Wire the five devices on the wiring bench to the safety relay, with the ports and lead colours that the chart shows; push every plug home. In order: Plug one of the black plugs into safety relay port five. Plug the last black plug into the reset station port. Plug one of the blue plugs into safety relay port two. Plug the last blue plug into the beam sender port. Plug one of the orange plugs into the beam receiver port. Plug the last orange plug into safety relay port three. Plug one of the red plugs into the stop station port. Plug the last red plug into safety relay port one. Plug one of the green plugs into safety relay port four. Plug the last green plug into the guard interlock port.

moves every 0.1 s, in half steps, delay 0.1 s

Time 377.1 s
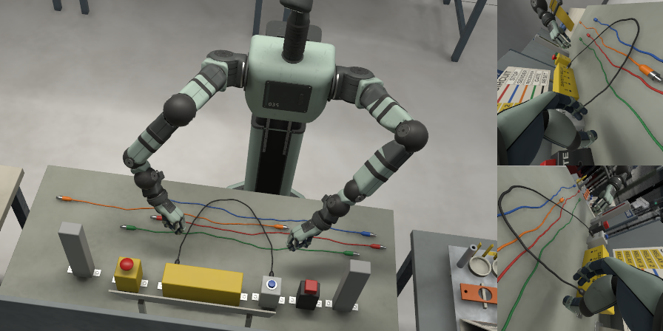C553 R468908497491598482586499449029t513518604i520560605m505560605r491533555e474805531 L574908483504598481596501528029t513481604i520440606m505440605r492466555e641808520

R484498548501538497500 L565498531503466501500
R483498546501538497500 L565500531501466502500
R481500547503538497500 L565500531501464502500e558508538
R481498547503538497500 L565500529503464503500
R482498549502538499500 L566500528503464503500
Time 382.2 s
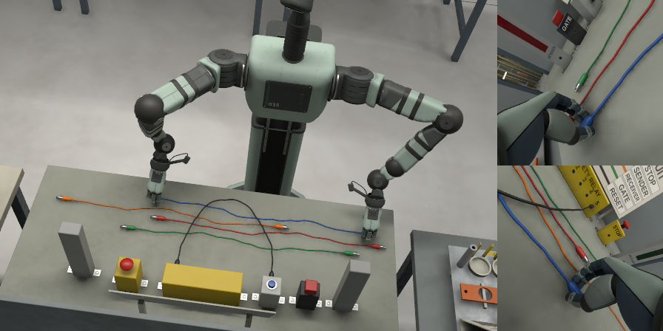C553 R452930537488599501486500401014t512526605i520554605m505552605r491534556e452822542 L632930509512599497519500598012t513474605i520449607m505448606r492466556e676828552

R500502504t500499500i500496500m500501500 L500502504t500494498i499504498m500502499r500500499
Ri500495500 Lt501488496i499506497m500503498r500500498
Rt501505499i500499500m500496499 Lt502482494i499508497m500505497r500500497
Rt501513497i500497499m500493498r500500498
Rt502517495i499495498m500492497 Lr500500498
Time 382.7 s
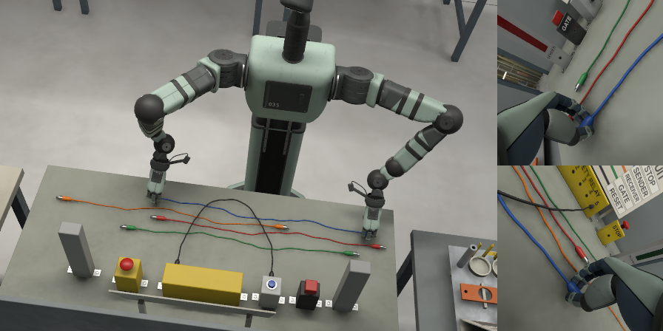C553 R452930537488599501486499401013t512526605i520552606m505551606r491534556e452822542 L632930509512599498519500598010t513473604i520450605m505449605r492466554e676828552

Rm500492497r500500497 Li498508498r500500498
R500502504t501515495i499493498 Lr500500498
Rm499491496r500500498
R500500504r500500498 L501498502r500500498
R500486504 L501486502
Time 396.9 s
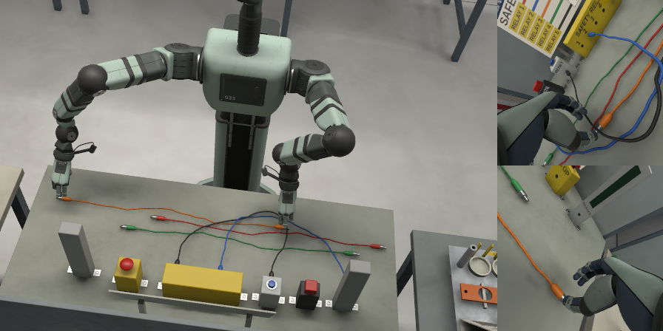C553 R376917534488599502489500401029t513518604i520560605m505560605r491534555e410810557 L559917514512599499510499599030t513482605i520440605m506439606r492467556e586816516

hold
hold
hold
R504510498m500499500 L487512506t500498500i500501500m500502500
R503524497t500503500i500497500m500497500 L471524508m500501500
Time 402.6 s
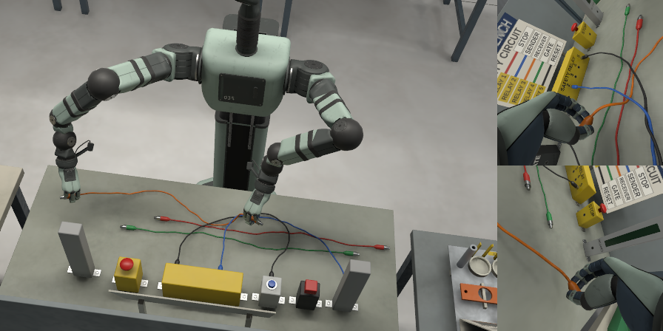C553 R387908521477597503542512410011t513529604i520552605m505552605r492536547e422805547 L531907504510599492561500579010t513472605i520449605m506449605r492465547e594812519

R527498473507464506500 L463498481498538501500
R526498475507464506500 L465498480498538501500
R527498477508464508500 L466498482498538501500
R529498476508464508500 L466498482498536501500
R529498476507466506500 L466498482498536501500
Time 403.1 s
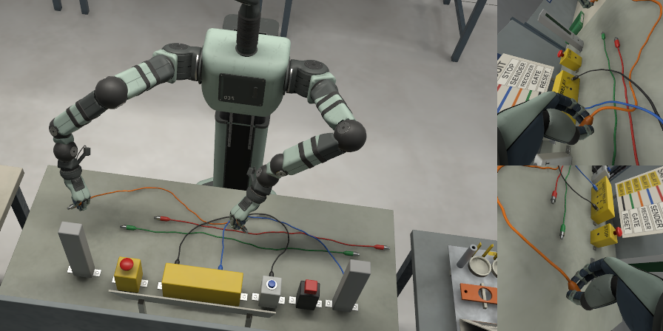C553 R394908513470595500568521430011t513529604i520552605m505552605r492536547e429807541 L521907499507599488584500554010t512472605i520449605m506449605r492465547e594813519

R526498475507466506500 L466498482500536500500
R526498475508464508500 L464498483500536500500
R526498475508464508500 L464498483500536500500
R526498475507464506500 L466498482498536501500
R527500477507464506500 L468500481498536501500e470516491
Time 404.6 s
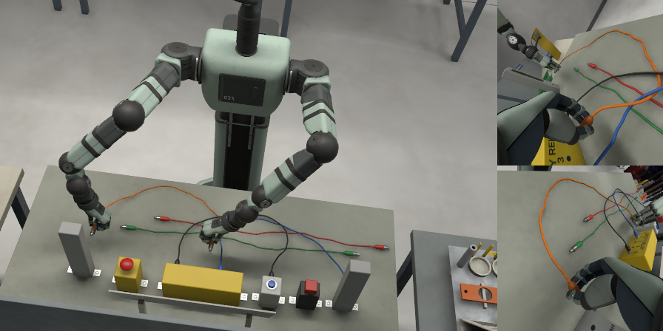C553 R407915499462592490592537490011t513529604i520552605m505552605r492536547e439818533 L501915488498599486599500489010t512472605i520449605m506449605r492465547e576822515

hold
hold
hold
R505496502 L503498503
R505494502 L505498502
hold
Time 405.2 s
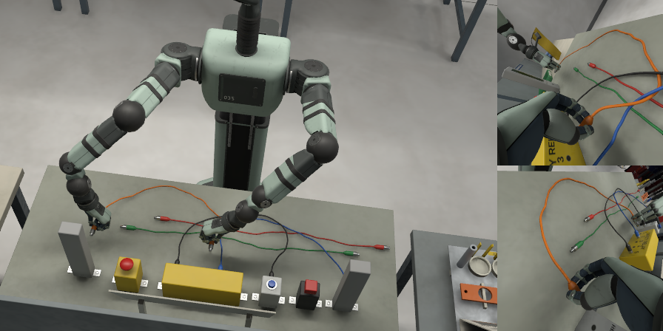C553 R407915499462592490592537490011t513529604i520552605m505552605r492536547e439818533 L501915488498599486599500489010t512472605i520449605m506449605r492465547e576821515

hold
hold
Rt500510497m500495497r499501500
B501499500
B507497500
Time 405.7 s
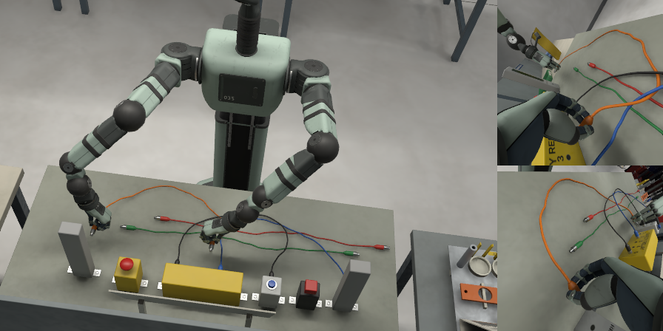C553 R407915499462592490592537490011t513528604i520552605m505552605r491536547e439818533 L501915488498599486599500489010t512472605i520449605m506449605r492465547e576821514

B514494501
B518493501
Lt503485495m499508497r500499500 B513495501
hold
hold
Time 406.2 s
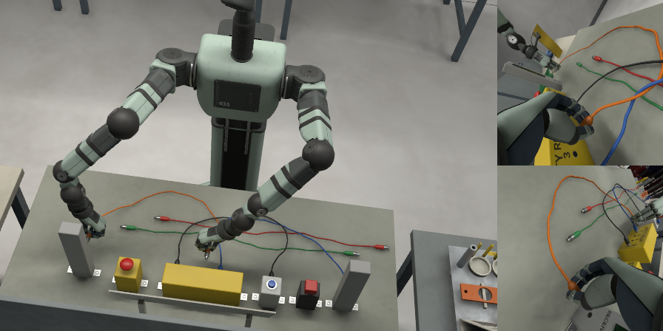C553 R403916491462592491592537490011t513528604i520552605m505552604r491537547e436818527 L498916480499599487599500489010t513472605i520449605m505449605r491464547e573822509

hold
hold
hold
hold
hold
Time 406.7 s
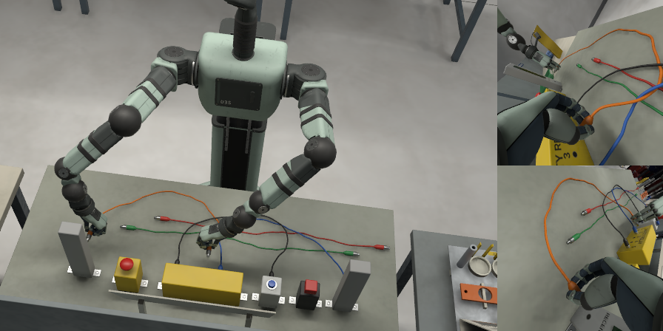C553 R404915493462592490592537490011t513528604i520552605m505552604r491537547e436818527 L499915482498599486599500489010t513472605i520449605m505449605r491464547e573821509

L502498504
hold
hold
hold
hold
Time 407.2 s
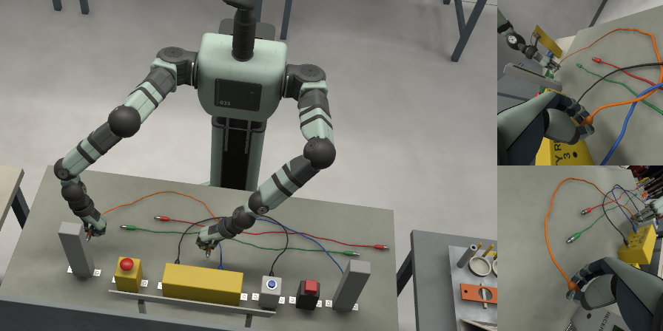C553 R404915493462592490592537490011t513528604i520552605m505552604r491537547e436818527 L499915482498599486599500489010t513472605i520449605m505449605r491464547e573821509

Lt501485495m500507497
hold
hold
R500510489500498500500 L500512491500502500500
R500524474502496499500 L498526475500506500500
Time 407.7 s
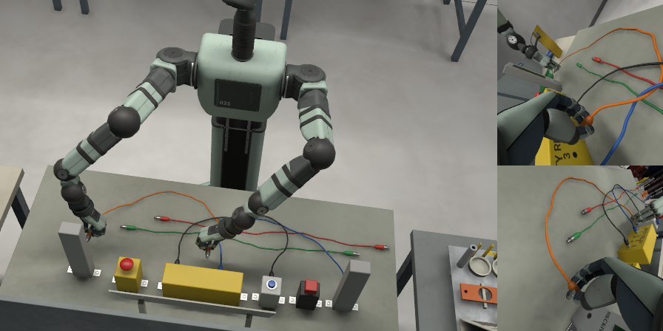C553 R404916492462592490592537491011t513528604i520552605m505552604r491537547e435819527 L498916481498599486599500489010t513472605i520449605m505449605r491464547e573823509

R496530467502496499500 L496532467500506500500
R496524465501496502500 L497526464500504500500
R498512470 L499514472
R502502480i499495499m500496499 L500504480
R503496488 L503498486498500501500
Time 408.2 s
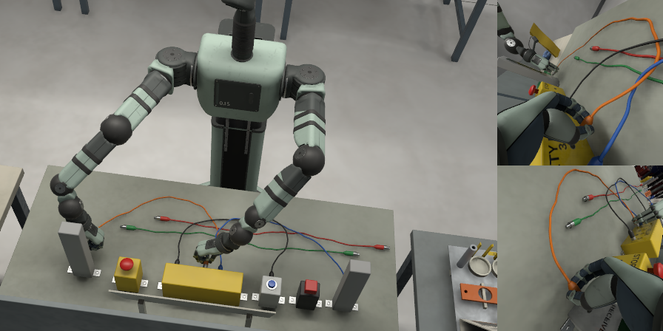C553 R403921483462592490592538494011t513528604i520552605m505552605r491537547e429830530 L497922473498599487599500485010t513472605i520449605m505449605r491464547e567829509

R503496492 L502498490
R501498493 L501498493
R501498493 L500500491
R501498493 L500500491
R502496490 L502498490
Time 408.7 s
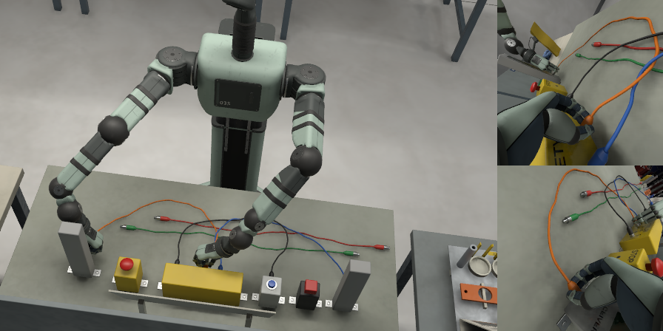C553 R402921480462592490593537493011t513529604i520552606m505552605r491537547e426834531 L497922470498599486599500485010t514472605i520449605m505449605r491464547e565831509

Rt500512496i499493498m499494498 Lt499485495
Rt500513495i499492497 L502498495
Rt500514495m499493497
Rm500493497
hold
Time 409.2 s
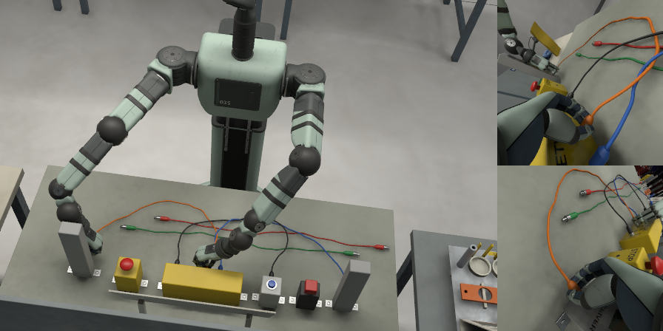C553 R402921480462592490592538493010t513529604i521552606m505552605r491537547e425835532 L497922469498599486599500485010t513472605i520449605m506449605r491464547e565831509

hold
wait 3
R506496498494498501500t500516494i498490496m499491496 L503498497494500501500t500481493i498509497m499508496
R506496498489496500500t501525489i497485495m499487494 L503496497489500500500t502472487i498514495m499513494
R504492494489494500500t502529486i497483494m499485493 L502496495487498501500t503469485i497516494m499515493
R500492491489496500500t502529485i497483493 L502496490490498502500t502469484m499515492
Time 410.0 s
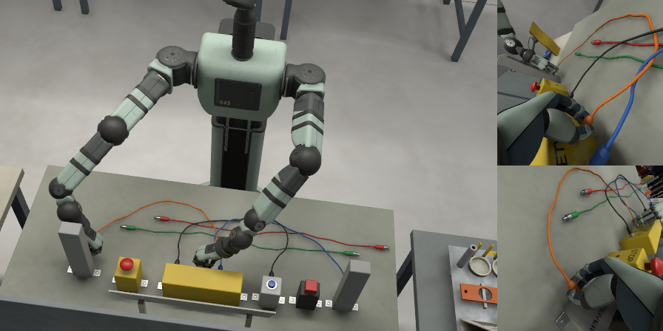C553 R402922479462592486593537494010t514530604i520552606m505552605r491537547e427833531 L497922469498598482599499485009t513471605i521449605m505450605r491464547e566830509

R501492487 L504496485
R501492482 L506496480496500502500i498517493
R501494478 L507496475
R500494474 L508496473
R501492471t500527486i495482492m499484491 L507498471
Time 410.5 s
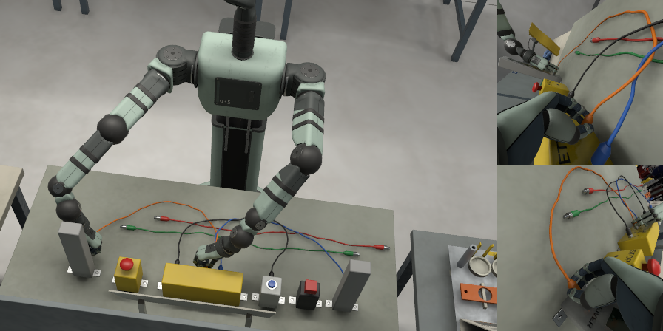C553 R402921479463591484593537494009t515531604i522553606m505553605r491537547e425835532 L497921468497598479599500484009t514471604i522449606m505449605r491464547e565831509

R499494472496500502500t502528485i495483493m499485492 L506498469
L504498474
hold
hold
R503498492t499525487m501485493 L503498488t499473487i495516494m499515493
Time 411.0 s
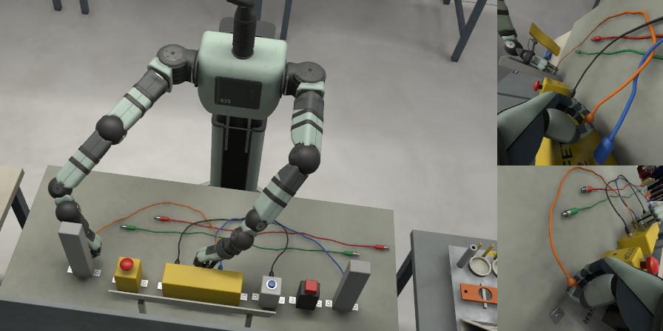C553 R402920477462591483593537495009t518532603i519554606m504553605r491537547e423839534 L497921467496598480599500484009t515470604i523448606m505449605r491464547e564832509

R506498504t498522490i499485495m501487495e517480484 L502498499t498477490i495515495m499513494
R508498509t498520491i499486495m500489495e522478481 L502498504t497479491i495513495m500512494
R507496512t498518493i499487496m499490496e518480486 L501496508t498481492m500511495
R506496513t498518493i499489497m500491497 L503496507t498482493m500510496
Rt499517493i499490497m500492497 Lt498483493i499511496m500509496
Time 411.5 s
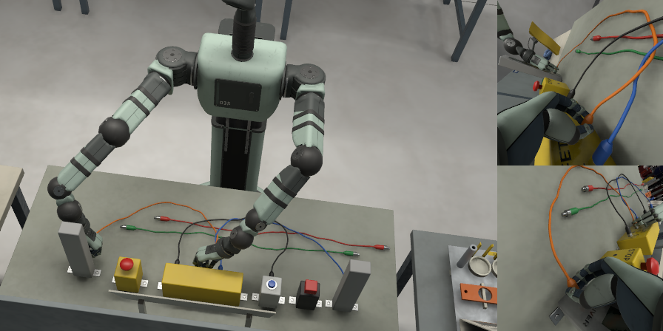C553 R402921477462591482592537494010t516530604i519553606m504552605r491537547e428833530 L497921468497598479599500485009t513471604i519449606m505449605r491464547e566830509

Rm500493497 Lt499483494
R504496509t500516494i499491497
Lt499483494i498510497m499508497
Lt499483494i498509497
L502496506
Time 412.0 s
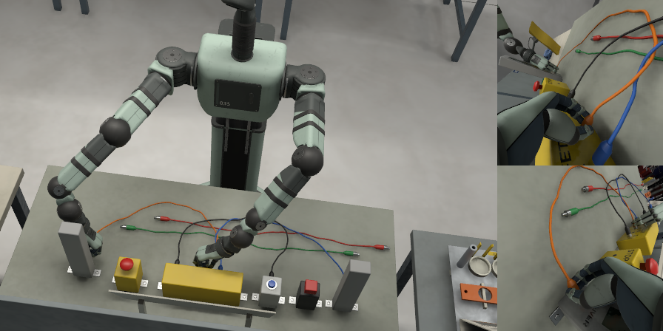C553 R402920478462591482593537493010t516530604i520553606m505552605r491537547e428833530 L497921468497598478599500486010t512472605i520449606m505449605r491464547e567829509

hold
L502496506
Rt502516494
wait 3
Re494488502 Lt501484494
Re493476503
R502496510e485476506
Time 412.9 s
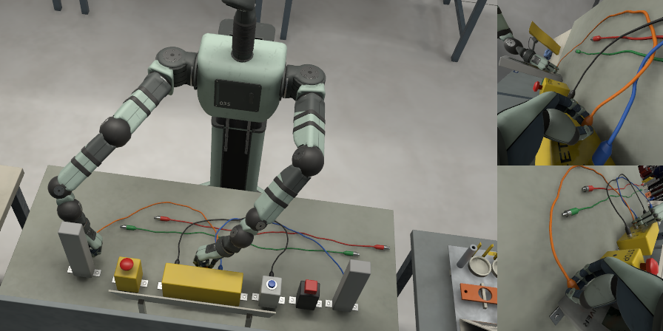C553 R402920478462591482593537493010t516530604i520553606m505552605r491537547e428829530 L497921468497598478599500486010t512472605i520449606m505449605r491464547e567829509

Re483480507
Rt503516494m500494497e484480509
Re483482512
Ri499492497e483490512 Lt501485495m500507497
Rt501508498i499496499m500497499 Lt500493498i499504499m500503499
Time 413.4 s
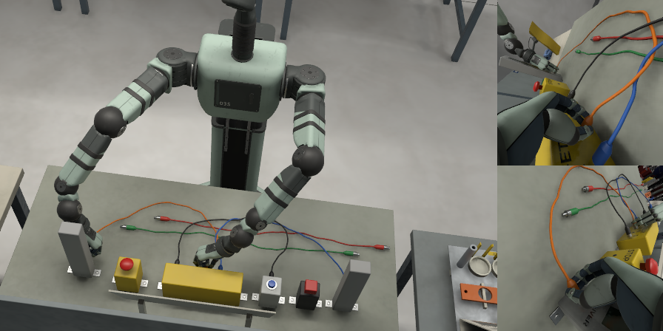C553 R402920478462591482593537494010t517530604i520553606m505552605r491537547e424823533 L497921468497598478599500486010t512472605i520449606m505449605r491464547e567829509

R503498507t499500500i500499500m500500501 L502496504t499500500i500499500m499500500
R502498506t500499500i500501500m500501500 L503496501t500501500m500499500
R502498504 L502498499i500499500
Rt500499500i500501500m500501500 Lt500500499i500499500m500499500
Ri500501500m500501500 L503498501t500501500i500498500m500498500
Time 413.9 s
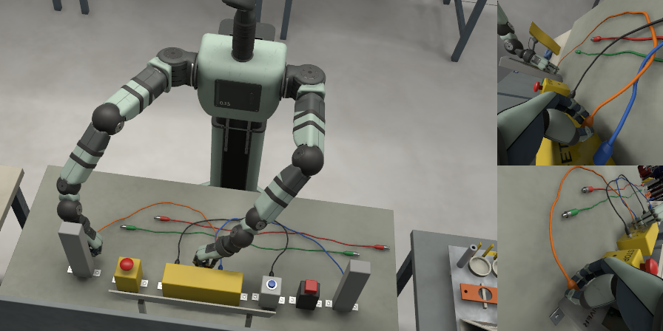C553 R402920478462591482593537494014t516528605i520555606m505554605r491537547e424823533 L497921468497598478599500485014t511474605i520448606m505448606r491464547e566829509

R504490514t500494500i500505500m500505500r500500501 L505490511t500505500i500495500m500495500r500500501
R506478528t498491500i500507499m500509499r500499504 L506478528t501509500i500493500m500492500r500501504
R514462542498504501500i500504500m500507500r501498505e501436508 L519462544500496500500t501506500r500502505
R522450556497510499500t497495500i500502500m501502500r501498506 L543448553500488500500r500502506e563452503
R533450555496518495500m501498500 L567448549501480502500
